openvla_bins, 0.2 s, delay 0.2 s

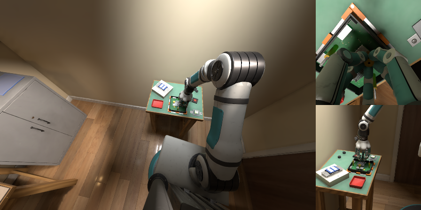R 222 -21 920, 0 51 86, -33 81 -48, 15, tips 0 -15 146, 15 -6 147, 10 13 147, -9 12 148, -13 -5 147. Camera 834, 0 -51 -86

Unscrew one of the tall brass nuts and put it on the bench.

128 128 128 128 128 128 31 128 125 128 130 127 128 130 130 128 126 130 127 126 127 128
